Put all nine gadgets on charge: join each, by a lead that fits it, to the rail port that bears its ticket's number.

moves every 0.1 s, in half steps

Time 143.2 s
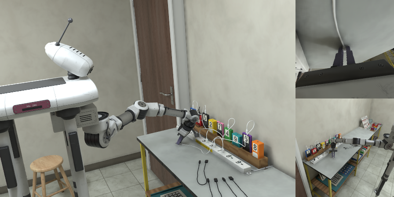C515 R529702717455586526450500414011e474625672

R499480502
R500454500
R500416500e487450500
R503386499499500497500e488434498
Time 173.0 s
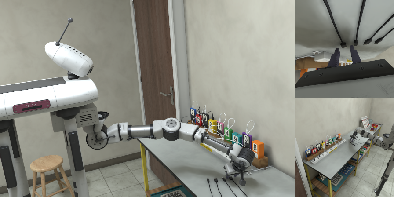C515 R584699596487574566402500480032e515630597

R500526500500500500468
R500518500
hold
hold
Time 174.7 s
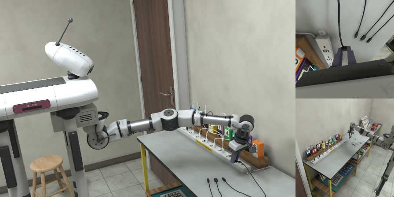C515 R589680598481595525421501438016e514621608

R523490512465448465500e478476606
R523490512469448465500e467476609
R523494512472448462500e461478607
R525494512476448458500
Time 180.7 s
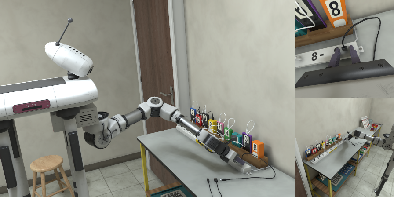C515 R603693617570567526536499407030e496616649

R483484493502500501500
R463464486e485462508
R440442476e475444513
R421428470495498509500e462448528
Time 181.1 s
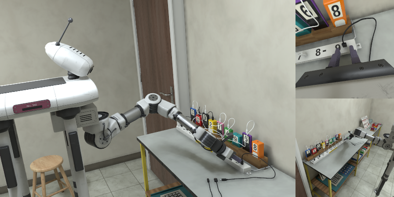C515 R597686614570567527536500407030e493609651

R410426467491498522500e455470540
R410436467486500537500e463488536
R416450468482500549500e474484521
R425462472481500553500e488482505
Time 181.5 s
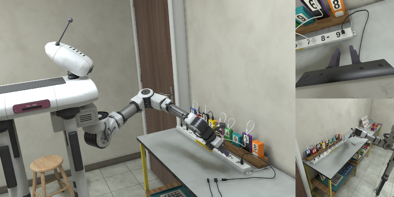C515 R579673608553582521536500407030e486604657

R440472476483500547500e496488499
R457480482486500536500e501498498
R472488489490500524500e501498498
R483494493493500515500
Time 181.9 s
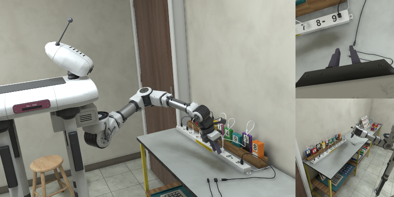C515 R569669604530594512536500407030e486602657

hold
hold
hold
R500500500
B502500500
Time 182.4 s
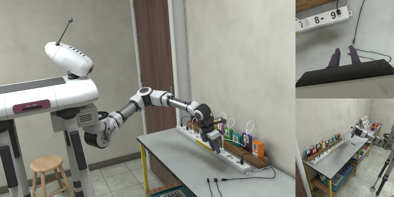C515 R568668604528596511536500407030e486602657

B510501500
B525501500
B539501500
B544501500
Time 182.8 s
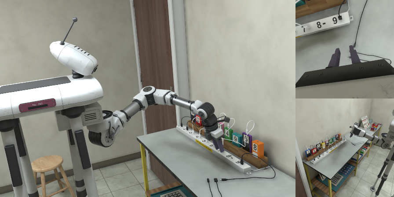C515 R576668607528595511536500407030e493602660

B538502500
B522501500
hold
hold
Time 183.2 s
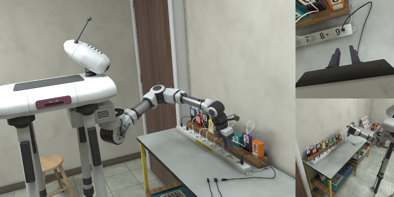C515 R586669612527596511536500407030e503602664

hold
hold
hold
hold
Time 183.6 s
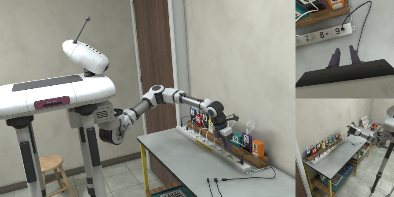C515 R585668611528596511536500407030e503602664

R496502492499508502500
R490506484498520506500
R481514469498538514500
R474518456495550522497
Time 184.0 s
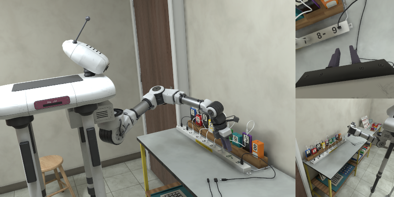C515 R584669609526596508528500404030e503604665

R470522450495548536500e536526472
R469522452498538552500
R472520455500526565500
R475528460503516568500
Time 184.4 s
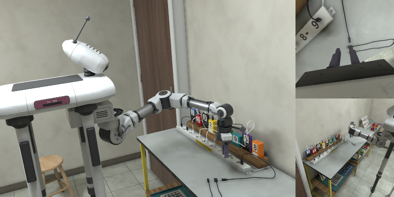C515 R578673598492600500496500400027e513611655

R478554470503508562500
R481582475505504550500e551562420
R489592488503502528500
R497584495503502511500
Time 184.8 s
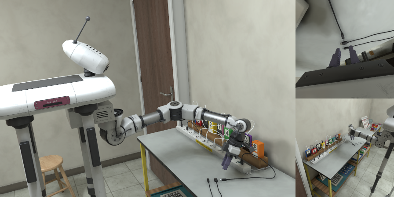C515 R575687593459591503492500400027e524623640

R499562502
R500540500
R500518500
hold
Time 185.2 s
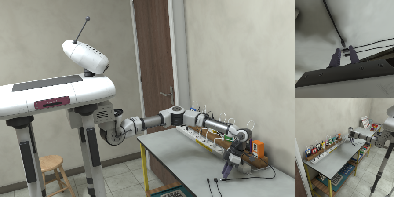C515 R574696593457590504491500400027e525628639

hold
hold
hold
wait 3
R501510498
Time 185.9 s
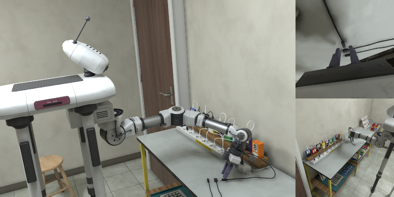C515 R574696593458591504491500400027e525628639

R503520499
R502530501500498500500
R502530501500498500473
R500522500e501504498
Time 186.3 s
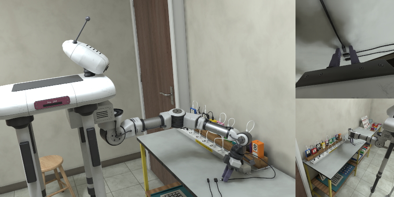C515 R575702593458590503492500400027e525631638

hold
hold
hold
hold
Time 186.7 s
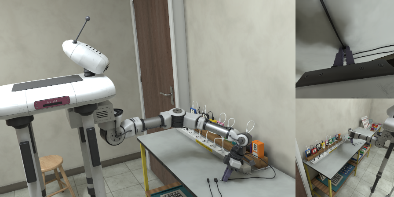C515 R575702593458591503492500400009e525631638

R499498497
R498484499
R500464500
R500430500
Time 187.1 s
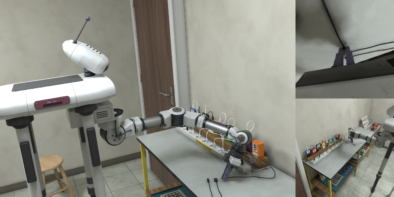C515 R575698593458591503492500400009e525629639

R502402501e491448508
R505384510500498494500e489432513
R510382520498496487500e481432525
R523394545499492472500e462432551
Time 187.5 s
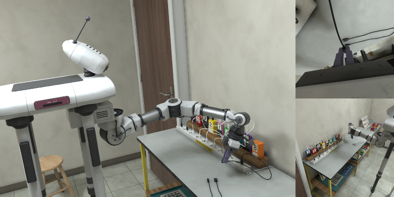C515 R576675596464593502494500400009e523617642

R536412571497488457500e446436575
R546432591499484445500e431444589
R551448596500484441500e422456590
R552464599501482439500e420468585
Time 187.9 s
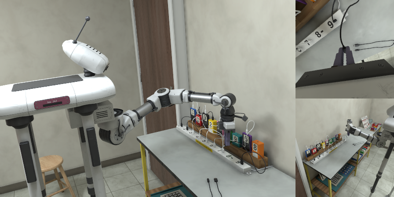C515 R585662614501600500504500400009e510606658

R552472599503482438500e418476578
R550478600506482437500e420486571
R550482600508482437500e423494563
R551486601510482438500e430500553
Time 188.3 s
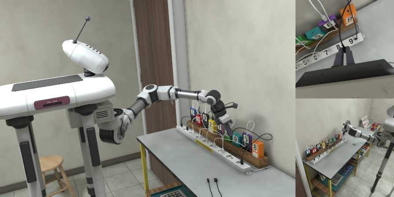C515 R595658634542590507517500401009e494603672

R551488603513482439500
R551490601515482440500
R550494600515482440500
R550502598517484442500
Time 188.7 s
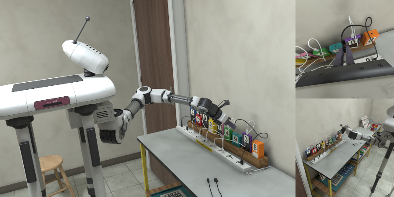C515 R605656654573564522529500404009e483606680

R549512594517484447500
R540532570513488460500e501582517
R529548541508492475500e508568507
R517546518e510548501
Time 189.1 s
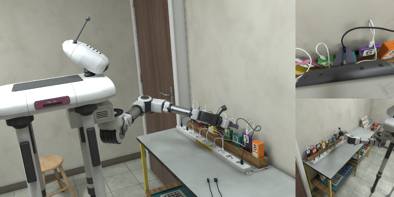C515 R613663666585542532535499406009e482621684

R510534508
R505518504502500501500
hold
hold
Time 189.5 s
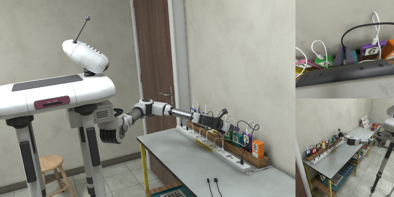C515 R613666667585542532535500406009e483625684

hold
R497504501
R497508501497500501500
R497512501
R500510500
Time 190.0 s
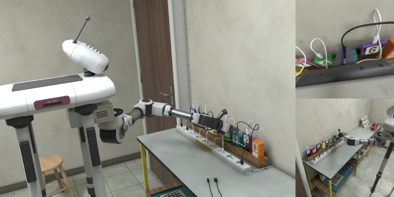C515 R613667667585543532535499406009e483626684

R500512500
R500514500
R500518500
R500524500
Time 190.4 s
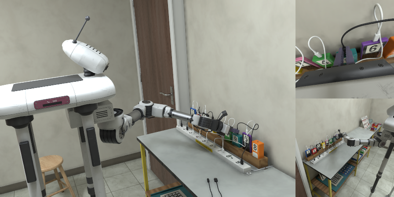C515 R613669667585542532535499406009e483628684

R500530500e503512499
R500534500e503510499
R500528500
R500526500
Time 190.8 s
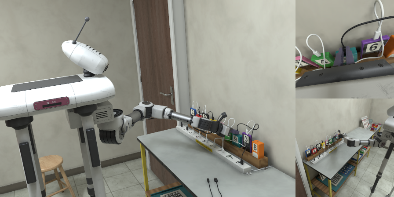C515 R613671667586540532535499406009e483630684

R500514500
R500500500
R500498500
hold
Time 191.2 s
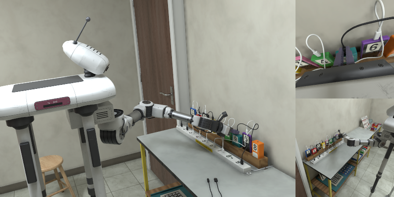C515 R613671667585543532535499406009e483628684

hold
R500498500500500500514
hold
hold
hold
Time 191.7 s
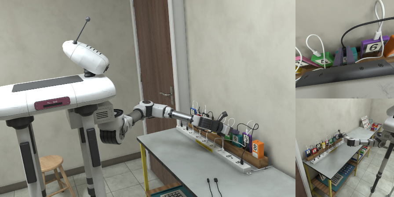C515 R613670667584543532535499406019e483628684

R500498500
hold
R498500499
R485492495
R466482487502500501506e478480510
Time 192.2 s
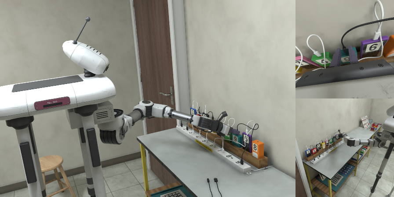C515 R612670666585543532535499406023e482628685

R437468473501504503500e459460516
R415460458498510508508
R414466443493524523500
R427484432491540539508e451386497
